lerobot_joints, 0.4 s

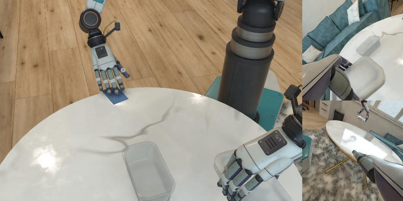R joints -28 64 -2 94 117 -37 -79, 259 -390 435, -13 15 -98, 70 71 2, 27, tips 56 104 75, 27 141 91, 5 150 96, -17 142 92, -40 120 81. L joints 70 49 -77 95 69 -42 -3, 576 142 582, 0 0 -100, -67 74 0, 93, tips 14 10 121, 21 -99 120, 4 -96 124, -13 -95 120, -28 -93 102. Torso joints 170. Camera 996 154 1097, -68 -37 -64, -48 88 0
{"right_j1.pos": -28.3, "right_j2.pos": 63.7, "right_j3.pos": -2.2, "right_j4.pos": 94.2, "right_j5.pos": 117.1, "right_j6.pos": -37.3, "right_j7.pos": -79.3, "right_grip.pos": 29, "right_thumb_x.pos": 55.8, "right_thumb_y.pos": 103.7, "right_thumb_z.pos": 74.6, "right_index_x.pos": 26.7, "right_index_y.pos": 141.1, "right_index_z.pos": 91.2, "right_middle_x.pos": 5.0, "right_middle_y.pos": 150.2, "right_middle_z.pos": 95.6, "right_ring_x.pos": -17.1, "right_ring_y.pos": 142.4, "right_ring_z.pos": 91.6, "right_little_x.pos": -39.6, "right_little_y.pos": 120.2, "right_little_z.pos": 80.7, "left_j1.pos": 69.8, "left_j2.pos": 48.6, "left_j3.pos": -77.0, "left_j4.pos": 95.1, "left_j5.pos": 68.9, "left_j6.pos": -42.5, "left_j7.pos": -2.7, "left_grip.pos": 100, "left_thumb_x.pos": 13.6, "left_thumb_y.pos": 10.3, "left_thumb_z.pos": 121.4, "left_index_x.pos": 20.9, "left_index_y.pos": -99.3, "left_index_z.pos": 120.4, "left_middle_x.pos": 3.8, "left_middle_y.pos": -95.8, "left_middle_z.pos": 124.2, "left_ring_x.pos": -12.6, "left_ring_y.pos": -94.8, "left_ring_z.pos": 119.6, "left_little_x.pos": -28.1, "left_little_y.pos": -93.4, "left_little_z.pos": 102.2, "t1.pos": 169.7}

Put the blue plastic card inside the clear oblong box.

{"right_j1.pos": -27.8, "right_j2.pos": 64.7, "right_j3.pos": -3.5, "right_j4.pos": 94.1, "right_j5.pos": 116.2, "right_j6.pos": -36.8, "right_j7.pos": -77.5, "right_grip.pos": 28, "right_thumb_x.pos": 55.6, "right_thumb_y.pos": 103.8, "right_thumb_z.pos": 74.7, "right_index_x.pos": 26.9, "right_index_y.pos": 141.1, "right_index_z.pos": 91.7, "right_middle_x.pos": 2.9, "right_middle_y.pos": 148.0, "right_middle_z.pos": 98.8, "right_ring_x.pos": -18.9, "right_ring_y.pos": 135.8, "right_ring_z.pos": 98.5, "right_little_x.pos": -39.6, "right_little_y.pos": 120.3, "right_little_z.pos": 80.6, "left_j1.pos": 69.9, "left_j2.pos": 48.6, "left_j3.pos": -77.0, "left_j4.pos": 95.2, "left_j5.pos": 68.8, "left_j6.pos": -42.5, "left_j7.pos": -2.6, "left_grip.pos": 83, "left_thumb_x.pos": 11.1, "left_thumb_y.pos": -24.7, "left_thumb_z.pos": 122.5, "left_index_x.pos": 20.8, "left_index_y.pos": -86.7, "left_index_z.pos": 123.3, "left_middle_x.pos": 4.6, "left_middle_y.pos": -81.0, "left_middle_z.pos": 124.1, "left_ring_x.pos": -12.0, "left_ring_y.pos": -84.4, "left_ring_z.pos": 120.5, "left_little_x.pos": -28.1, "left_little_y.pos": -93.4, "left_little_z.pos": 102.1, "t1.pos": 169.5}
